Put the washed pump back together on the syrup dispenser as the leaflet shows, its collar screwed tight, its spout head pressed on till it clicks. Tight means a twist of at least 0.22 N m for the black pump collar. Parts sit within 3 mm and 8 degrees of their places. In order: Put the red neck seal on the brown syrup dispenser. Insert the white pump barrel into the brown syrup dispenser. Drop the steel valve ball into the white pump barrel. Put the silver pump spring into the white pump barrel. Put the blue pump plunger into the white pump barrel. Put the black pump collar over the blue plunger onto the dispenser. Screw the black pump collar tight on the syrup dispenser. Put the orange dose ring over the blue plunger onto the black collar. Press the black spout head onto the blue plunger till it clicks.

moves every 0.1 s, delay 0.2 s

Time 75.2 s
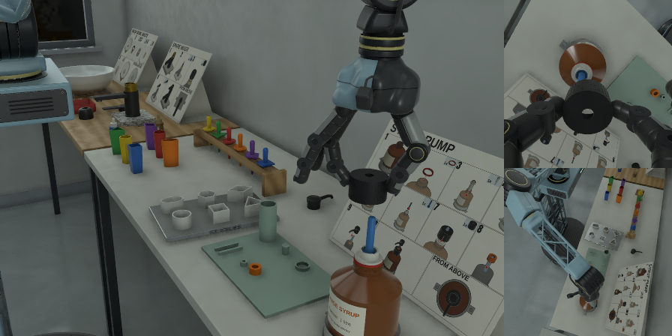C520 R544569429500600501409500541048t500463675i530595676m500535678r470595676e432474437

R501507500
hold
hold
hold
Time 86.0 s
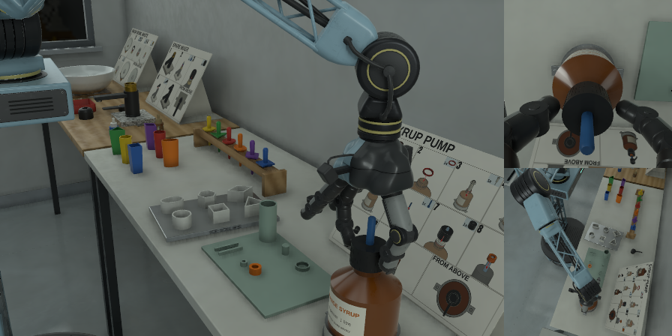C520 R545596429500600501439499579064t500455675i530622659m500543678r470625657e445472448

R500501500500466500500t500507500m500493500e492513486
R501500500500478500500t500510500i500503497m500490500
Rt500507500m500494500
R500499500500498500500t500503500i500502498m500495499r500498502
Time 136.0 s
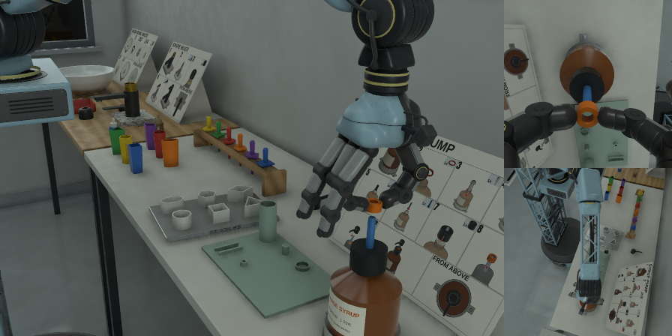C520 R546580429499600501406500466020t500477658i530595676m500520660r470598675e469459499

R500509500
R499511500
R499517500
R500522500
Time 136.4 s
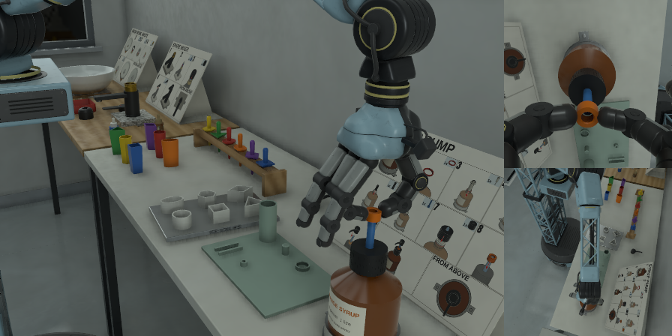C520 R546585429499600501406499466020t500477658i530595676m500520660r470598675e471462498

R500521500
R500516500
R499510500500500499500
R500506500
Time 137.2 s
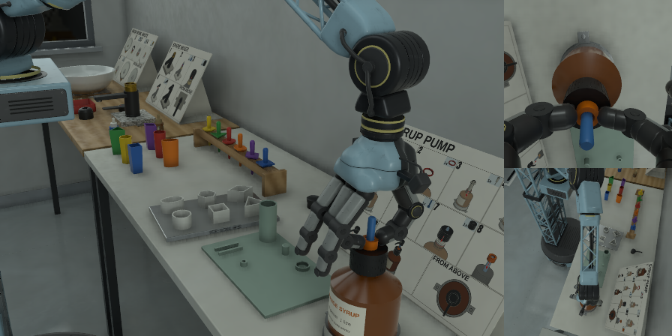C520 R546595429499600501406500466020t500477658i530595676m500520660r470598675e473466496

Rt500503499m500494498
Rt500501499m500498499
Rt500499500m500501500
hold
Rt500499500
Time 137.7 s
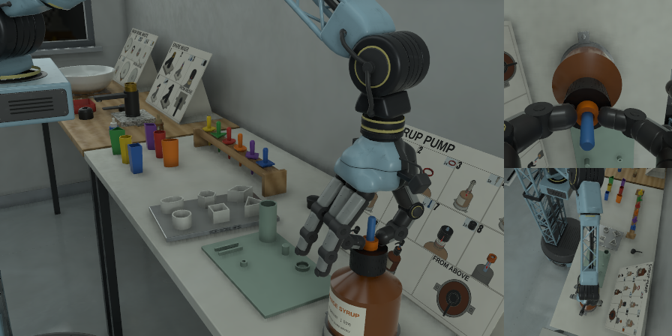C520 R546595429499600501406500466021t500476658i530595676m500521660r470598675e473466496

Rt500499500m500501500
Rt500496500m500503500
Rt500492501i500510495m500508500r500509495
Rt500494500i500519489r500515491
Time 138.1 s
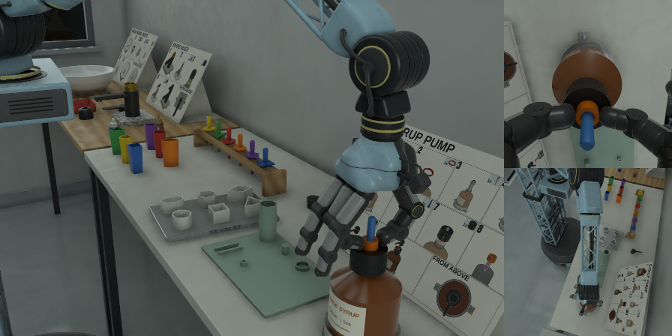C520 R546595429499600501406500466025t500474658i530595676m500522660r470598675e473466496

Ri500520488r500520487
Ri500518488m500501500r500516488
Ri500512491r500510492
R500498500i500508494r500505496
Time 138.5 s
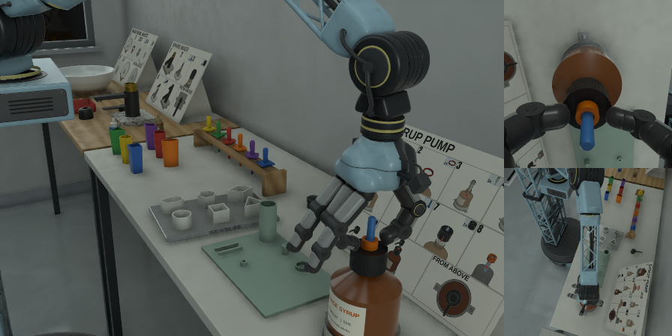C520 R546595429499600501406500466037t500469657i530616664m500529660r470619662e473466496

R500490500
R500480500i500502498r500505496
R500476500
R500478500i500501499
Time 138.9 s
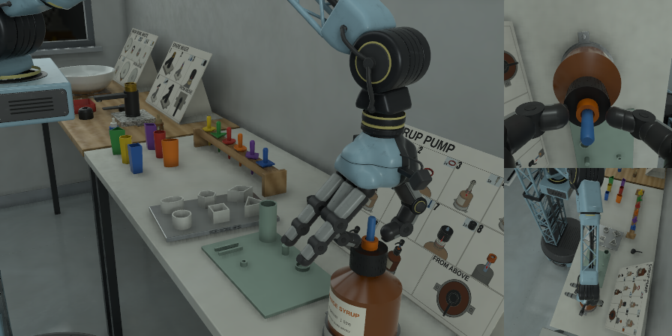C520 R546589429499600501406500466037t500468658i530623658m500529660r470624658e472464497

R500485500i500504496r500502498
R500490500
hold
R500499500i500502498
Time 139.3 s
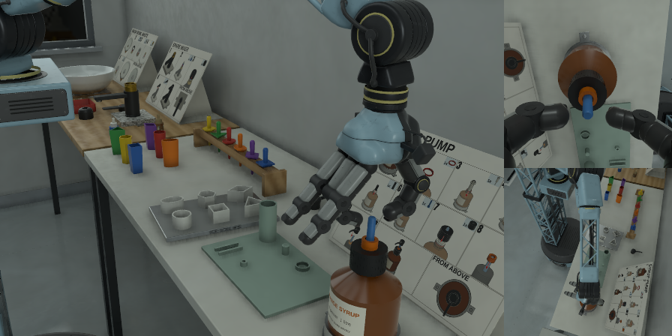C520 R546584429499600501406500466037t500468658i530622659m500529660r470623659e470461498

hold
Ri500503497
Rt500500501i500505496m500501500
Rt500494508m500507507
Rt500477517m500526517
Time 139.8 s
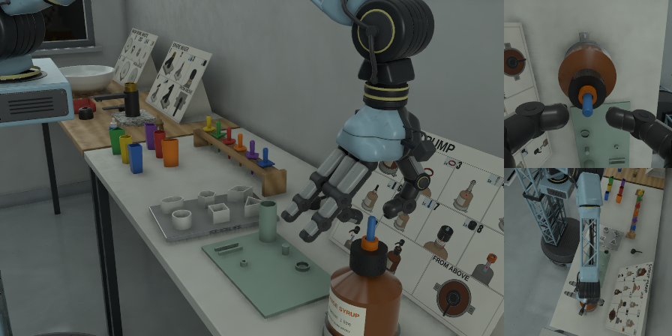C520 R546584429499600501406500466037t500468658i530622660m500529660r470623659e470461498

Rt500456519i500501499m500547518
Rt500451511m500551509
Rt500465503
Rt500480498m500516498
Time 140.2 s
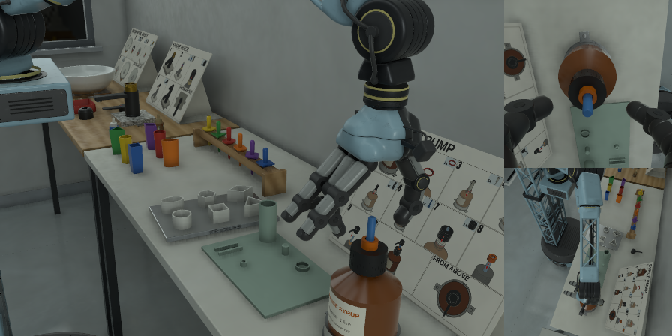C520 R546584429499600501406500466136t500422679i530625656m500582680r470623659e470461498

Rt500490498
hold
R499499501t500499499m500498500r500502498
R493495505500499500500t500505499m500494500
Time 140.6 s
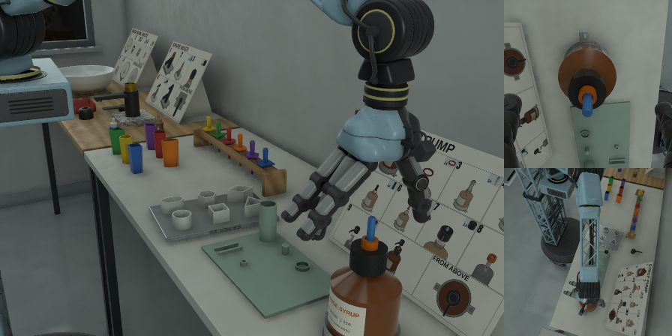C520 R546584429499600501406500466152t500408677i530625656m500591678r470623659e470461498

R486491510500497500500t500508499m500492500
R477485517500494500500t500509499m500491499
R469482525500492500500t500510500m500490500
R465482531500490500500t500509500m500490500
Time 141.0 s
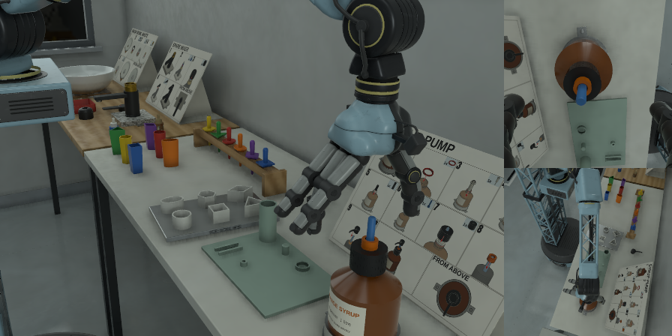C520 R539579434499600501408500461139t500418676i530625656m500580678r470622659e467454501

R464482534500489500500t500508500m500490500e471461518
R466483536500487501500t500506500m500489500e470464517
R467484538500486501500t500506500m500489500
R469486541501485501500t500507500m500489500
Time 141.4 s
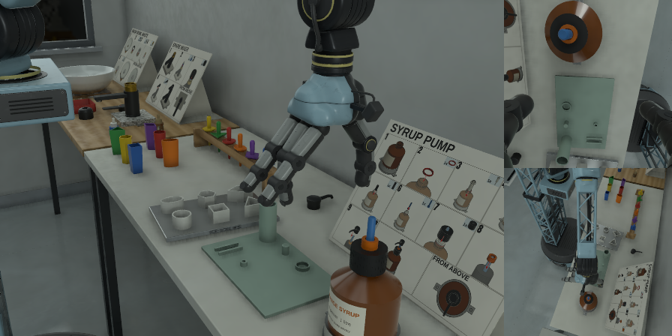C520 R526573446500600501415501448119t500426676i530625656m500568678r470622659e455437509

R472487543501485501500t500507500m500489500
R475489543500485501500t500508499m500489500
R477491545500484501500t500508500m500488500
R480493548501483501500t500509500m500488500
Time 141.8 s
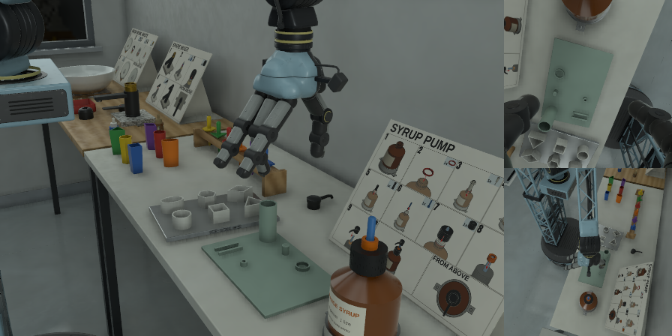C520 R513567465500600500430500428095t500435676i530625656m500553678r470622659e442425517

R484495550501482501500t500509500m500488500
R489498550500482500500t500509500m500489500
R492501552500482500500t500509500m500495500
R497503552500482500500t500509500m500495500
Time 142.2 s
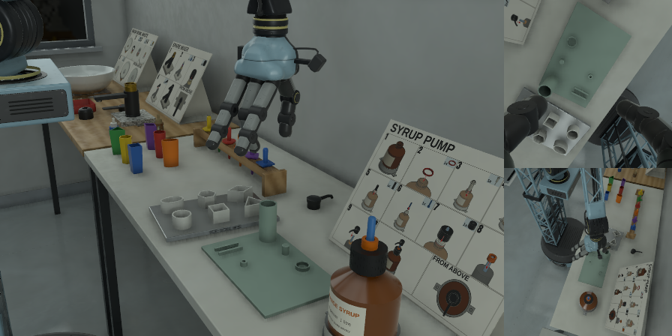C520 R506566486500600500451500413072t500445676i530625656m500539678r470622659e432418525

R501506551501481501500t500510500m500496500
R506509550501481500500t500511500
R510513549500482500500t500512500e507503510
R513515548500482500500t500503499i500499501m500493499r500502498
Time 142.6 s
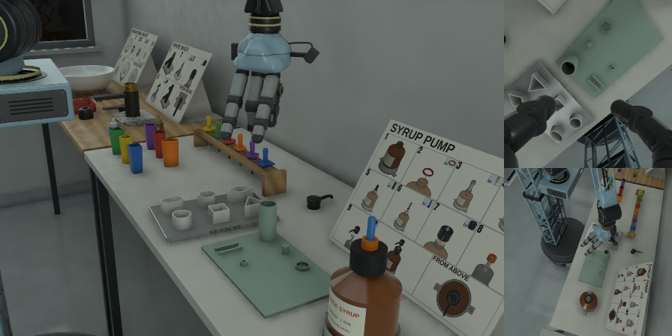C520 R507568505500600500473500404058t500454676i530625656m500536678r470622659e430416531

R517517546501482500500t500512497i500495504m500479494r500499500
R519520544501482500500t500503500i500499500m500501500r500503497
R521522542500482500500t500503500i500501499
R523524540500483499500r500505496
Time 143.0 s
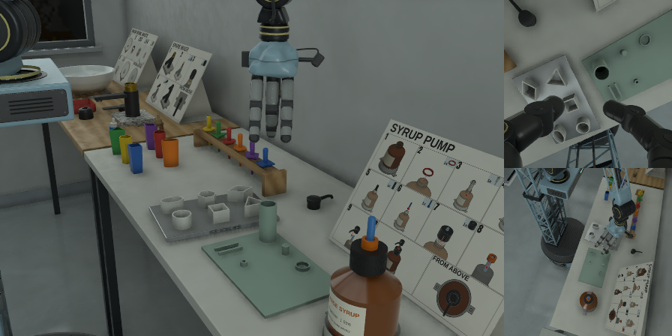C520 R513575525499600500500500400036t500464675i530622659m500523675r470619662e437420536

R525526538501483499500r500505496
R526528535501484499500m500501500
R526530532500485499500
R526533530500486499500
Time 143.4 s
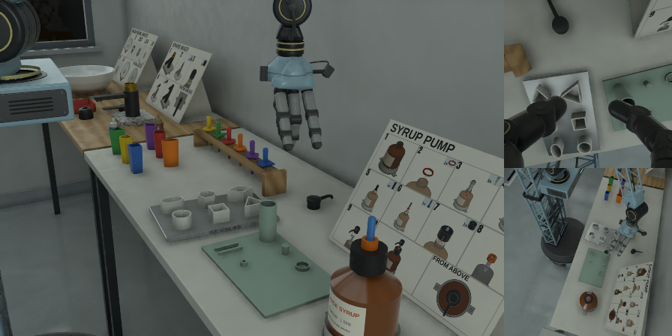C520 R524586541499600500524500403048t500463675i530625657m500534678r470623658e448429542

R526535527500487499500
R526538524501488499500
R524540521501488499500
R519540515500490499500e527534503
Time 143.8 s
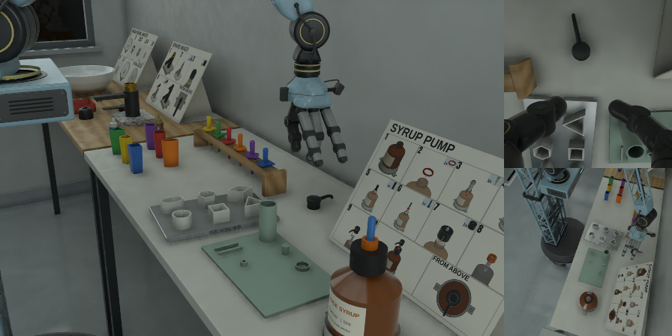C520 R534601553499600500543500410048t500463675i530625657m500534678r470623658e461442547

R513538510500492499500
R508531505500495499500
R504522502500497499500
R501513500
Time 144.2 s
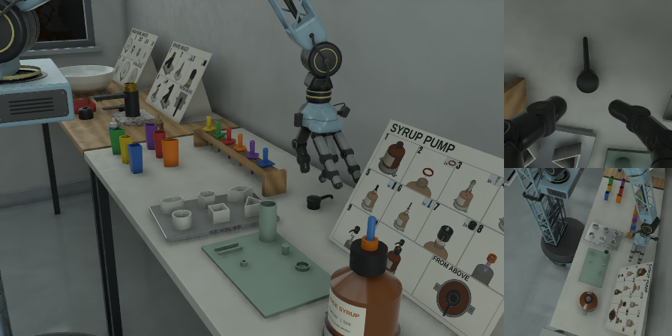C520 R541617558499600500554500416048t500463675i530625657m500534678r470623658e471455548

R500507499
R500503499
hold
hold
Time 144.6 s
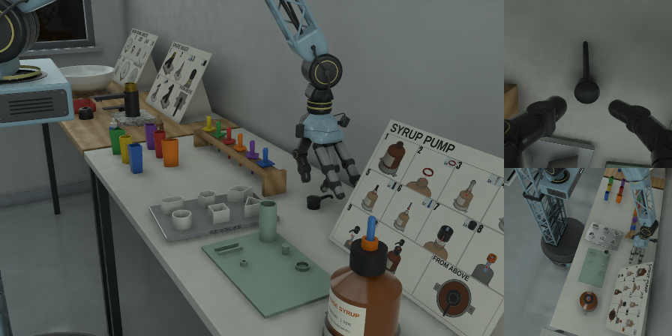C520 R541621558500600500555500416048t500463675i530625657m500534678r470623658e473458549

hold
R500510500
R500520500
R499525500
R500521500
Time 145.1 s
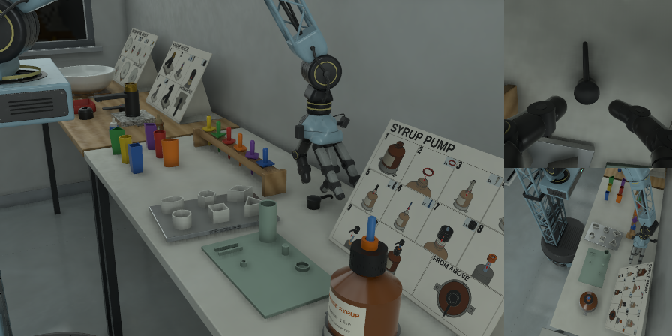C520 R541625558500600500555500416048t500463675i530625657m500534678r470623658e475461549

R499515500
R500510500
hold
hold
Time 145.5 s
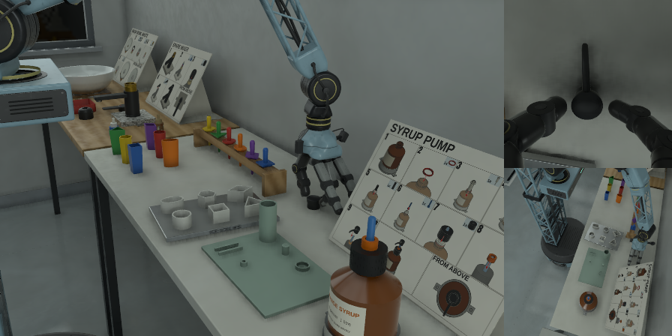C520 R541631558500600500555500416048t500463675i530625657m500534678r470623658e477465550

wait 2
Rt500501500m500498500
Rt500504500m500495500
Rt500508500m500492500
Rt500510500m500490500
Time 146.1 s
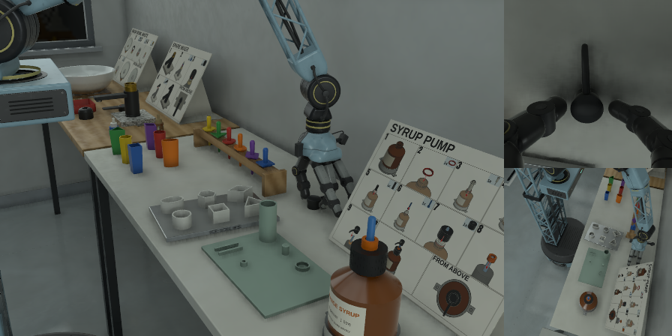C520 R541632558500600500555500416046t500464675i530625657m500533678r470623658e477466550

Rm500498500
Rt500506498i500497502m500489496r500500499
Rt500515494i500493506m500472489r500497503
Rt500524490i500493506m500458480r500494505
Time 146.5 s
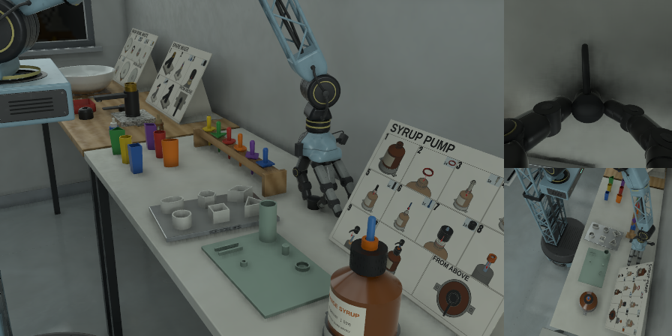C520 R541632558500600500555500416034t500471676i530625657m500528678r470623658e477466550

R500499500t500525490i500492506r500492506
R499491502t500527489i500492506m500459480r500492506
R498480503500499500500i500492506r500492506
R496465504500495500500i500492505r500492505
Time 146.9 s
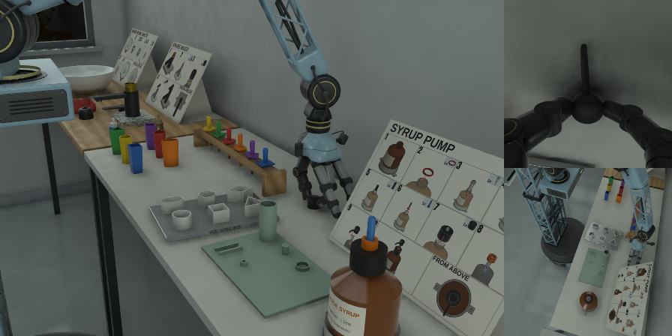C520 R541632558500600500555500416030t500471675i530616664m500525677r470615665e477465550

R494453502500489500500i500492505
R491445492500483500500i500492505r500497502
R488443481500478501500i500492505r500495503e472458469
R487446468500473501500i500492504
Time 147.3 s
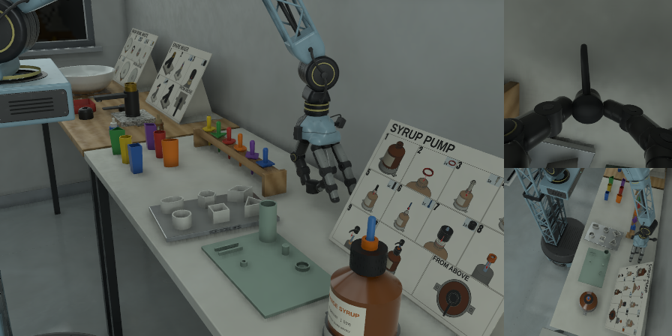C520 R539616559501600500563499423030t500471675i530606670m500525677r470606671e469451547

R487451459500469501500i500495502r500498501
R488457453500467501500i500497501r500499500
R489461449500465501500i500497501r500499500
R491467447500464501500r500497501
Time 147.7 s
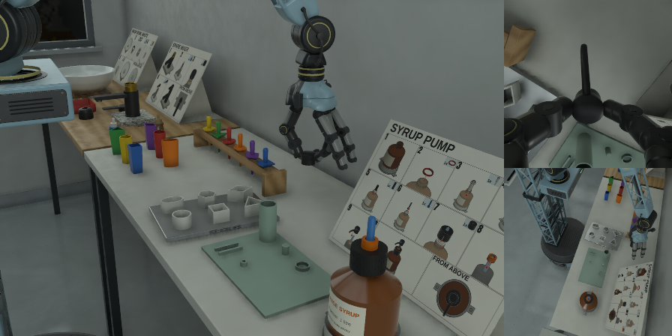C520 R533592543501600500591499459030t500472675i530597675m500525677r470602673e456436530

R494470447500464501500r500496502
R496473447500464501500r500496502
R498475446500463501500
R499478444500463501500r500497501
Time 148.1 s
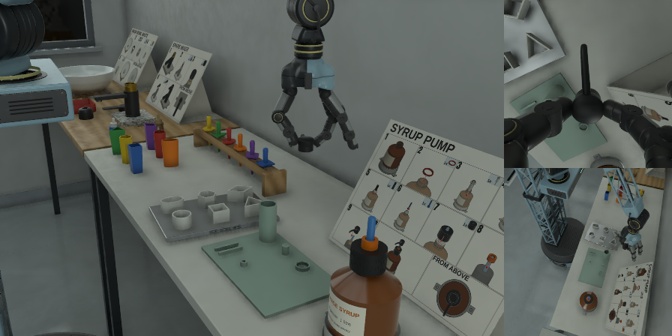C520 R530580523501600500600499505030t500472675i530595676m500525677r470599675e446429511

R500480444500463501500e483501456
R502481444500463501500
R503482444500463500500
R505483443500462500500
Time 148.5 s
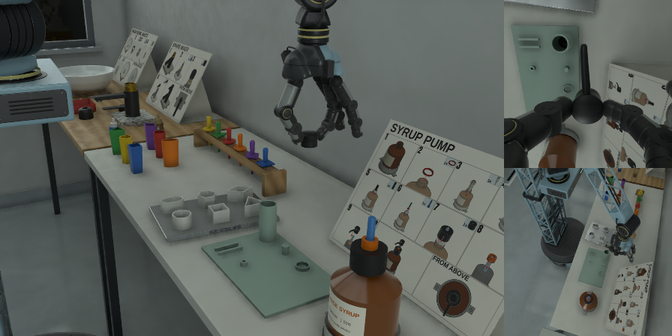C520 R530570497501600500579499561030t500472675i530595676m500525677r470595676e439429493

R507485442499462500500
R509487440499463500500
R512489439500464500500e493521460
R513491437500465500500e496526459
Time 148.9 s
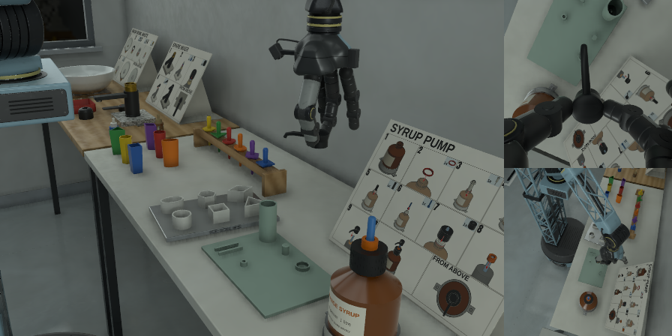C520 R532564476501600500541500591030t500472675i530595676m500525677r470595676e434433478

R515494437500466500500e500529462
R518499439499469500500e505532465
R520505441499473500500
R518514450499478499500
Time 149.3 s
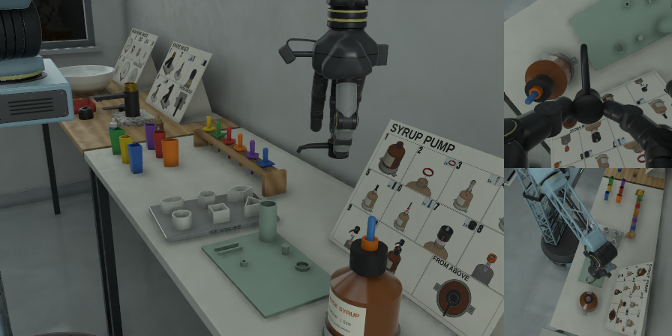C520 R538560450500600501492499600030t500472675i530595676m500525677r470595676e434445461

R515522463499483499500
R510522479499488499500
R506519492499493499500
R502514498499497499500
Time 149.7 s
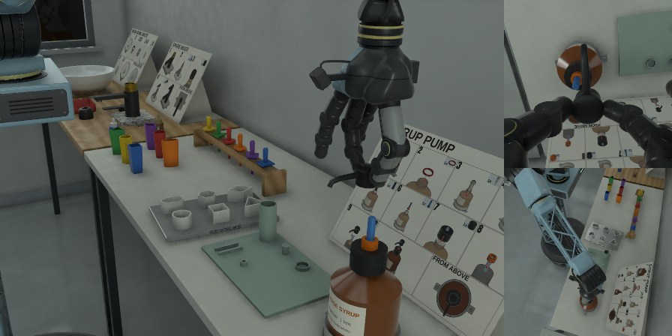C520 R544567430500600501463499593030t500472675i530595676m500525677r470595676e438459452

R500509501499499500500
R500504501
hold
hold
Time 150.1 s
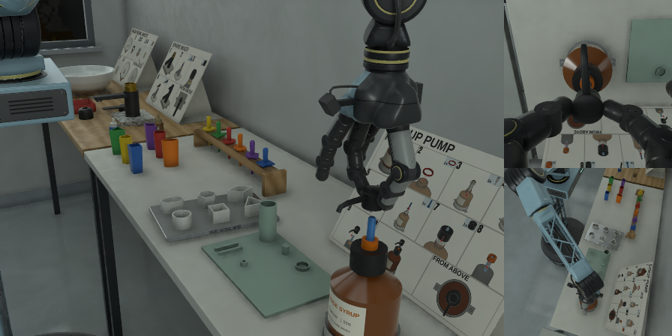C520 R545572429500600500458500591030t500472675i530595676m500525677r470595676e440461452

hold
hold
R500503500499502500500
R500507499498504500500
R500509500498504500500
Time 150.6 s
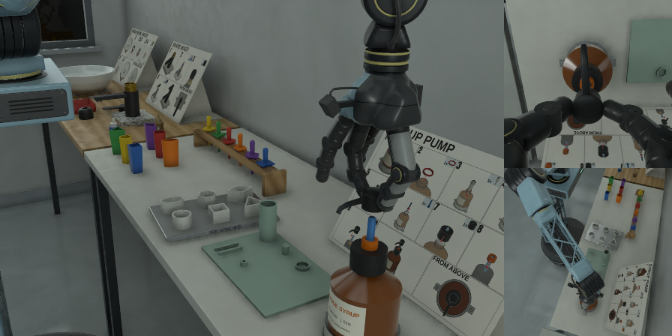C520 R545573429500600500460500591030t500472675i530595676m500525677r470595676e440461452

R500509500
R500508501
R500508501
R500508501
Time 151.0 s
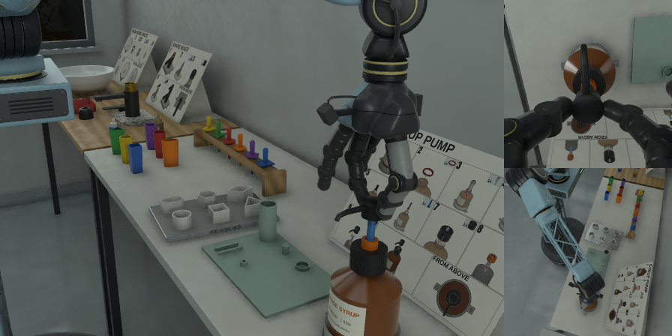C520 R545576429500600498463502593030t500472675i530595676m500525677r470595676e441462452

R500507500
R500507500
R500507500
R499509500
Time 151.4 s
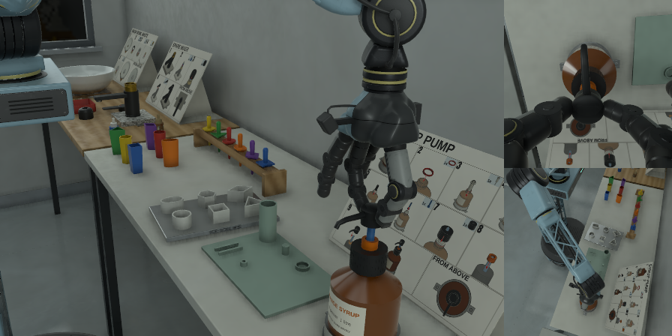C520 R546579429500600498463502593030t500472675i530595676m500525677r470595676e442463452

R499510500
Rm500460482r500499500
R500509500
hold
hold
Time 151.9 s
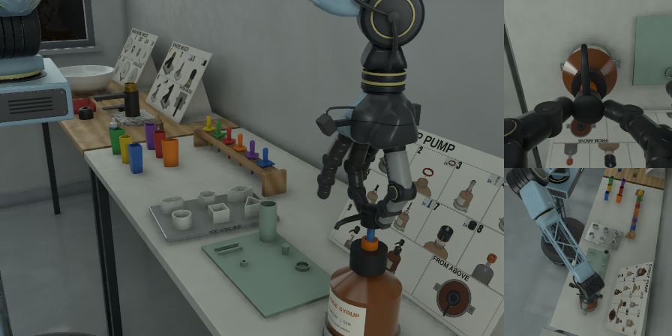C520 R546579429501600498463503593030t500472675i530595676m500525677r470594676e442463452

R499506500
R499503500
R500500500m500459481
R500497500
R500495500
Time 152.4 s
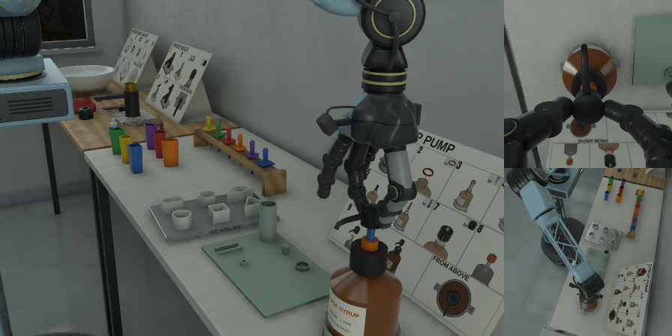C520 R545579429500600498463502593030t500472675i530595676m500525677r470594676e442463452

R499494500
hold
hold
hold
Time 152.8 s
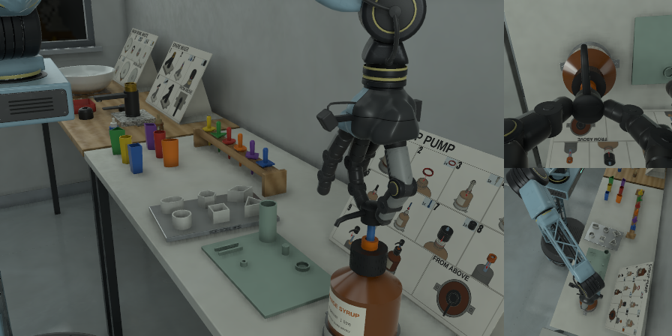C520 R545578429500600498463502593030t500472675i530595676m500525677r470594676e441462452

R500502501t500528489m500457478
R500504500t500522492m500465485
R500504500t500508498m500487497e500505497
R500502500t500499500m500500501
hold
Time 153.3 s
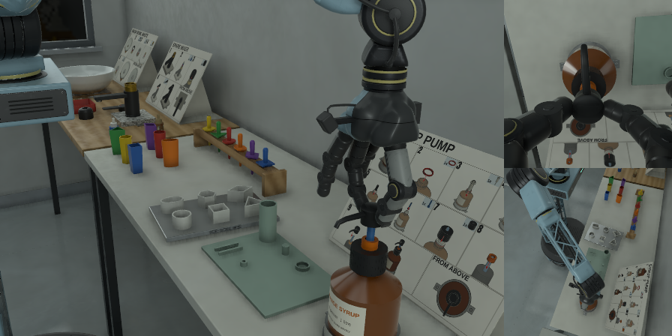C520 R545579429500600498463502593031t500471675i530595676m500526678r470594676e442463452

Rm500500499
Rt500500499m500500499
Rt500497500i500502499m500503499r500502499
Rt500492500i500511494m500508500r500511494
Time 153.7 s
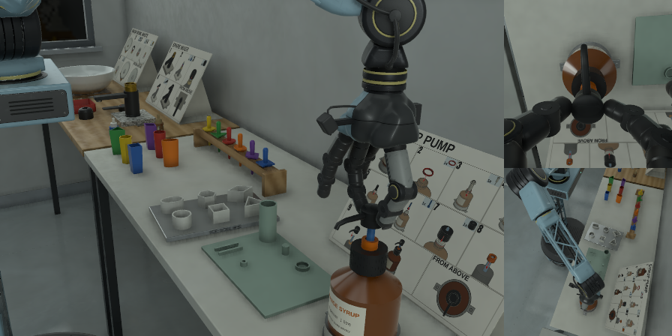C520 R545579429500600498463502593035t500470675i530595676m500528678r470594676e441464452

Rt500490501i500517491m500509500r500517491
Rt500494501i500517490m500506501r500522487
Ri500515490r500517489
Ri500513490r500512491
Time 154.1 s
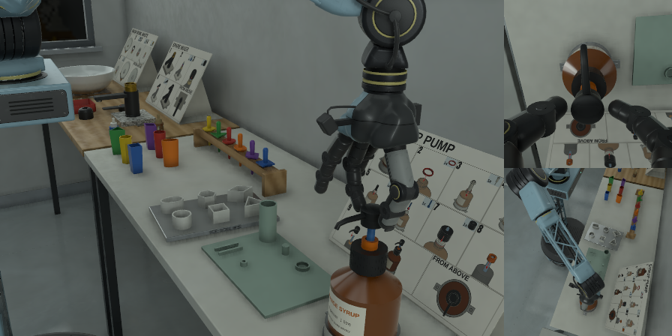C520 R545579429500600498463502593051t500462675i530610668m500536678r470611667e441464452

R500498500i500510492r500507494
R500490500
R500479501r500503498
R499466501
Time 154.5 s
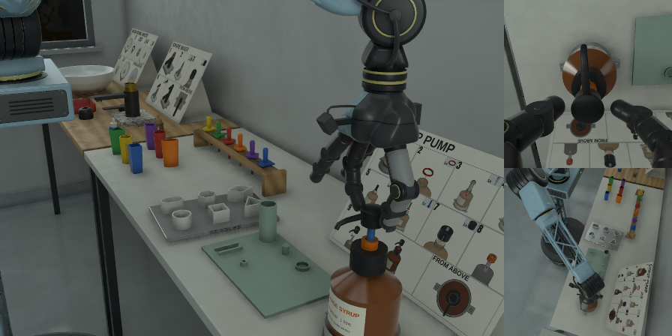C520 R546578429500600498463502593052t500461676i530623658m500537678r470623658e441463452

R500458501i500501499
R500454501
R500456500
R500465500
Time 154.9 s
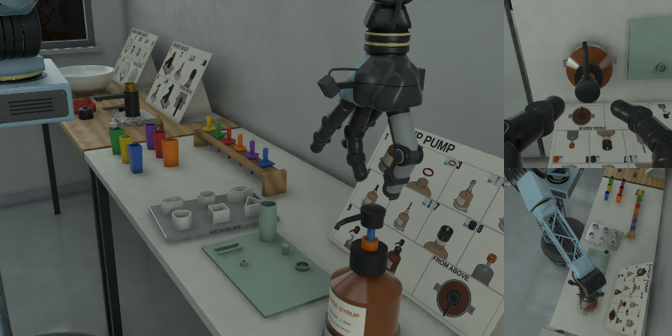C520 R546561429501600498463502593052t500461676i530624657m500537678r470625657e438456455

R500475501
R500485501
R500491500e499500498
R500496500
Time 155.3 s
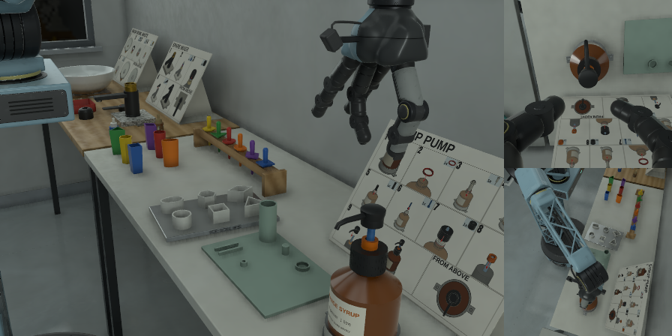C520 R545550429500600498463502593052t500461676i530625657m500537678r470625657e436452457

hold
hold
hold
hold
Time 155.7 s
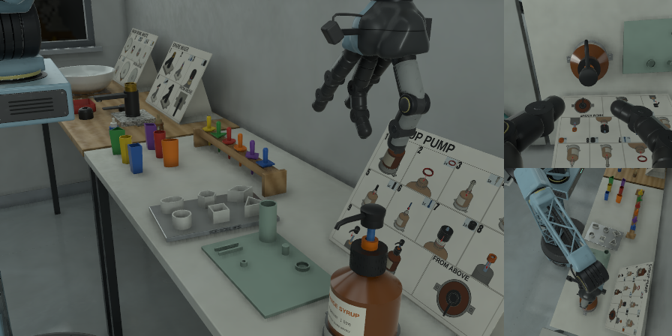C520 R545549429500600498463502593052t500461676i530625657m500537678r470625657e436452457

hold
hold
hold
hold
